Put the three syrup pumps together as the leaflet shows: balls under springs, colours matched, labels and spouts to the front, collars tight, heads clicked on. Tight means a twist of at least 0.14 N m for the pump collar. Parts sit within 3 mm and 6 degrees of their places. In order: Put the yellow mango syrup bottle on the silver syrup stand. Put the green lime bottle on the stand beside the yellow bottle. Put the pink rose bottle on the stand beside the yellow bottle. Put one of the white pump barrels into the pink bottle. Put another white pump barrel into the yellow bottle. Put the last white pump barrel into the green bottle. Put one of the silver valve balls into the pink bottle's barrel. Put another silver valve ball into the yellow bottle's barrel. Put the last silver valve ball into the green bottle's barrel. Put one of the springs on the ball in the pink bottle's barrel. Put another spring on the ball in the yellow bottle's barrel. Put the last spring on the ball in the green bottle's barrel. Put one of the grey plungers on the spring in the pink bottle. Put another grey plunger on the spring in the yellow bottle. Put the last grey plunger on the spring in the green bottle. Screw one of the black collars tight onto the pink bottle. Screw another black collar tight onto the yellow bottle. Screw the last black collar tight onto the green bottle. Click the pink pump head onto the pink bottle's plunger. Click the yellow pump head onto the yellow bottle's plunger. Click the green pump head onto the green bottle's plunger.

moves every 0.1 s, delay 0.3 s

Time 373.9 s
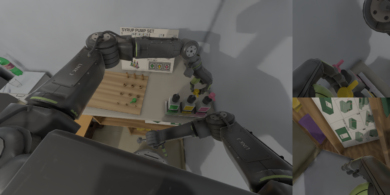C557 R534683279544575451529540587096t515488623i521606624m504606625r487607622l472604602e569595282 L562606331500600498404501527018t516470624i524436626m506437625r490457556l478459551e465549328 E516556

L499505499
L499507500
L498508500
L498509500
L498511500
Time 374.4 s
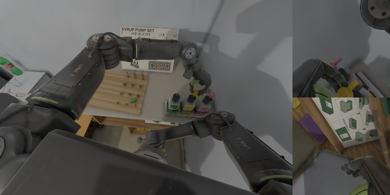C557 R534683279544575451529540587096t515488623i521606624m504606625r487607622l472604602e570595283 L562608331500600498404501527018t516469624i524436626m506437625r490457556l478459551e466551328 E516556

L498511499
L498512499
hold
L498508499
L498504499t501481494i498511496m500508497
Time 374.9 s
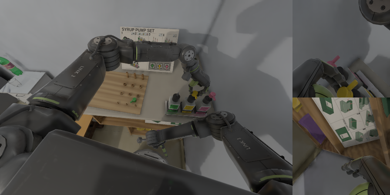C557 R534683280544575451529540587096t515488623i521606624m504606625r487607622l472604602e570595283 L563610331501600498404502527018t516469624i524436625m506437625r490457556l478459551e466553329 E516556

L498500499
L498496500501500500500
L499493500502500500500
L499494499502500500500
hold
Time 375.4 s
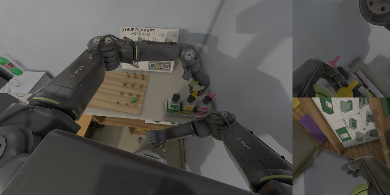C557 R534683280544575451529540587096t515488623i521606624m504606625r487607622l472604602e570595283 L562609331501600498404501527018t516470624i523436625m506437625r490457556l478459551e466552328 E516556

L499500500
L500502500
L500502500498500500500
L500502500497500500500
L500501501497500500500
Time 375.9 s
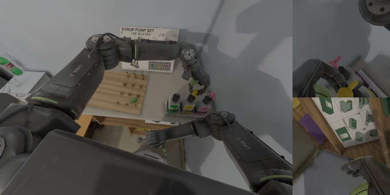C557 R534683279544575451529540587096t515488623i521606624m504606625r487607622l472604602e570595283 L562609332501600500404501527018t516470624i523436625m506437625r490457556l478459551e465551328 E516556

L499500501497500501500
L499500500
hold
hold
hold
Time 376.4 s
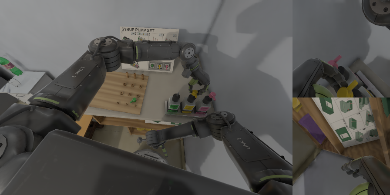C557 R534683279544575451529540587096t515488623i521606624m504606625r487607622l472604602e570595283 L562609332500600495404501527018t516470624i523436625m506437625r490457556l478459551e466553328 E516556

L499500498t500486496i499509498m500506498
L499500497501501500500t500489497i499507498m500504498
L499500497t499492498i499506499m500503499
L499500497501501500500t500493499i499505499
Lt500494499m500503499r500500501
Lt500495499i500504499l500500501
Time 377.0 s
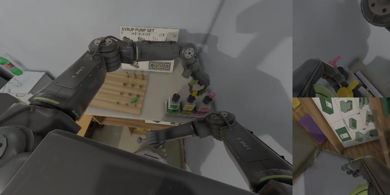C557 R534683279544575451529540587096t515488623i521606624m504606625r487607622l472604602e570595283 L562609332500600495404501528018t515470624i524436625m506437625r490457556l478459551e466554328 E516556

Lm500502500r500500502
Lt501495499i500503499r500501502l501501502
Lt501496499r500501502
L500500499500499500500r500501502l501501502
L500500499500497500500m500501499r500500502
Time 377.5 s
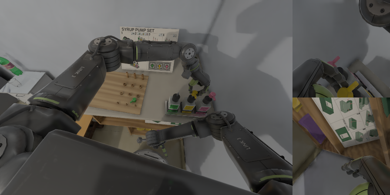C557 R534683279544575451529540587096t515488623i521606624m504606625r487607622l472604602e570595283 L562609331500600496404501529019t515471625i524436626m506437625r490458557l478458552e466553328 E516556

L499500498500496500500e499495501
L499500498500495500500l500500501
L500499498500496500500
L500499499i499502499r500500501
L500500499500499500500
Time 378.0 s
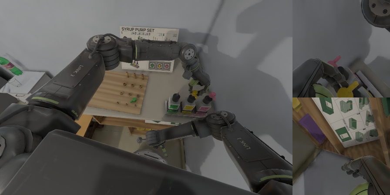C557 R534682279544575451529540587096t515488623i521606624m504606625r487607622l472604602e570595283 L562609331500600496403501524020t515471625i524436625m506436625r490458560l479460554e465551328 E516556

hold
hold
hold
hold
hold
L500499498t501497500
